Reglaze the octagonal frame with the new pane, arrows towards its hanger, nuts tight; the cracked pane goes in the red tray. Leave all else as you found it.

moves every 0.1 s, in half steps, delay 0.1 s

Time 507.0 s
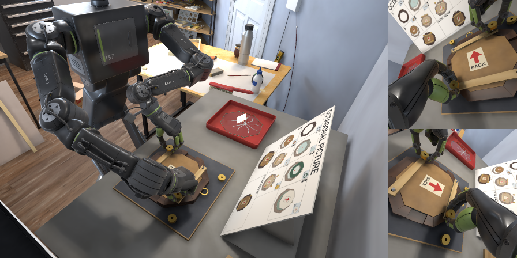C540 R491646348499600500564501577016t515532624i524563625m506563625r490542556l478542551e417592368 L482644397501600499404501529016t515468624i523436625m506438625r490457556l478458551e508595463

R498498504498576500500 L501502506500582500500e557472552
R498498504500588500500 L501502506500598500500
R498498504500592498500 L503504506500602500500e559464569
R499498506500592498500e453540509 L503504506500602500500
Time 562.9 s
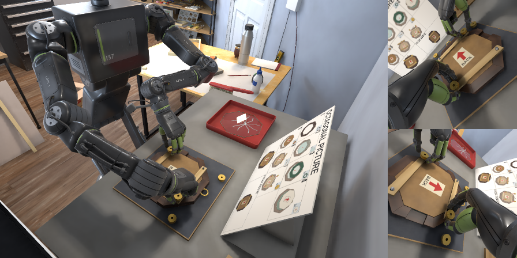C540 R492647348499600500564501576025t515526625i524566626m506567625r490540566l479539559e418594369 L483646397500600500430500571025t515473624i524432625m506433625r490460566l479461560e514604475

Rt500505500i500494500m500499500 Lt500501500i500504500m500505500
Rt500501499i499498499m500498499 Lt500501500i500504500m500501500
Rt501512496i498494498m499494497r500500498l500500499 Li500502500m500500499
Rt502520493i498491496m499490496r500500497l500500497 Lt500491498i500503499m500505498r500500499l500500499
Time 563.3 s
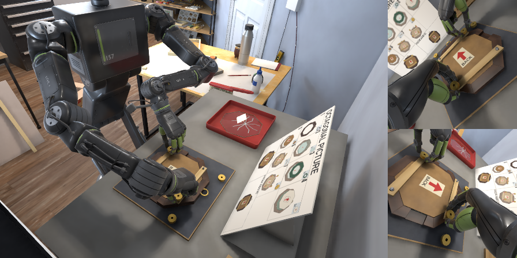C540 R492647348499600500564501576019t515529625i524562626m507564626r490540566l479539559e418594369 L484646397500600500430500571020t515472625i524437625m506437626r490460566l479461560e514604475

Rl501500497 Lt501481494i499507497m500509496r500500497l500500497
Ri498490497m500490497r500500497 Lt501483495l501500497
R500496504500502500500r500500497l501501497 Lt502481494i499508497m499510496r500500497
R500498504500520500500 L500498504500508500500r500500497l501499498
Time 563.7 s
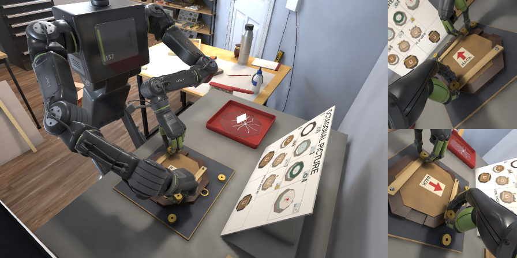C540 R492647348499600500564501576016t515531624i524561625m506563625r490540563l479539557e418594369 L483646397500600500430500571017t515469624i524438625m507437625r490460563l479461558e514604475

R498498504500546500500r500500497l500500498 L500498504500520500500l501500498
R498498504500572500500t502520494m499491496r500500497l500500498 L498498504500532500500t501482494r500500497l500500498e522484516
R498500504500590500500t502522492i498489496m499489495l500500498 L498498504500540500500t500481494i498509497m500510496r500500497l500500498
R497498506500598500500t503525490i498487495m499487494r500501498l500501498e433554509 L500498504500544500500t500482494l500500498
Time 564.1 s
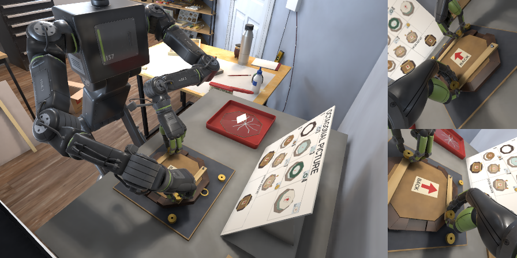C540 R492647348498600500585501553016t514531624i524561625m506563625r491540559l479539554e408601368 L484646397501600500440500580016t516469624i524437625m506438625r490460560l479460555e517602477

R500498504500600500500t503526490i498486495m500487494 L500498504500544500500t500481494i498510497r500499498l500499498
R502498504500600498500t504526490r499501499l500501499 L500498504500542500500t500477491i498512496m500512494r500499498l500499498
R502498504498598498500t505526490r499501499l500501499e494532521 L500498502500544502500t500476491i498513496
R500498504500600500500 L500498502500544502500t501474490m500513494r499499499l500499499
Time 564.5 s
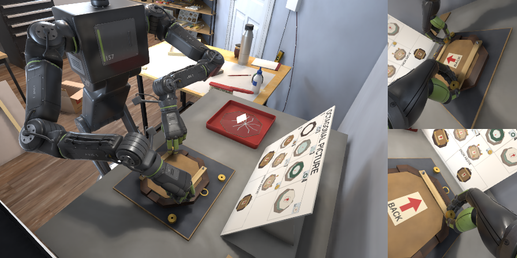C540 R492647348499600500599501483015t513532624i524560625m506562625r490541557l479540552e396610370 L484646397501600501468500595016t516469624i523437625m506438625r490459558l479459552e521599483

R502498504500604500500 L500498504498544500500l500499499
R502498502500608500500r500501499l500501500 L500498504498546500500t501475490r500499499
R502498502500608502500 L500498504500548500500
R502498502500602502500 L500498502500544502500
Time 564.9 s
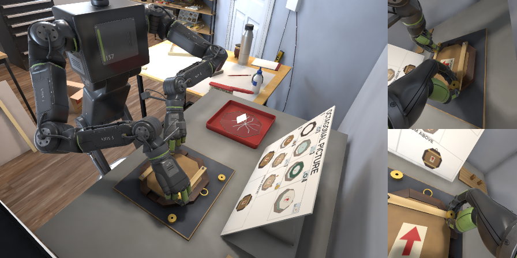C540 R492647349500600500560500420014t512532624i524560625m506562625r490542557l478541551e403616377 L484646397501600500501500600015t516468624i523436625m506439624r490458556l478458551e525595487

R500498504500580502500 L498498502500534502500i498515495r499499500
R500498504500554502500t508527489i497488495 L498498504500524500500e506484499
R498498504500528502500
L498498504500504500500
